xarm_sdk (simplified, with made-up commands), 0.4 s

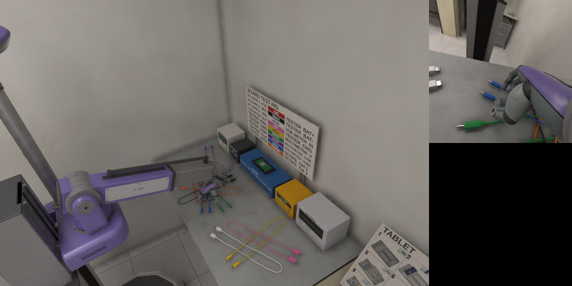R 546 18 29, -14 -25 -96, -88 48 0, 6, tips 17 30 104, 18 66 105, 7 36 87, -9 32 78, -18 32 71. Base. Camera 167 -891 1098, 37 73 -57, 85 -52 -12
arm.set_servo_cartesian([545.8, 17.8, 29.3, 179.8, -16.9, -118.8])
arm.set_gripper_position(54)
arm.move_thumb(17.4, 30.1, 104.0)
arm.move_index(17.9, 65.8, 104.9)
arm.move_middle(6.6, 36.2, 86.6)
arm.move_ring(-8.6, 31.6, 78.2)
arm.move_little(-18.0, 32.3, 70.5)
base.move(0.0, 0.0, 0.0)

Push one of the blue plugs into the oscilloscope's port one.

arm.set_servo_cartesian([536.2, 3.9, 2.2, 179.9, -17.3, -118.4])
arm.set_gripper_position(57)
arm.move_thumb(17.2, 30.0, 104.0)
arm.move_index(17.9, 66.0, 105.0)
arm.move_middle(6.5, 36.2, 86.5)
arm.move_ring(-8.8, 31.5, 78.1)
arm.move_little(-17.3, 32.4, 70.4)
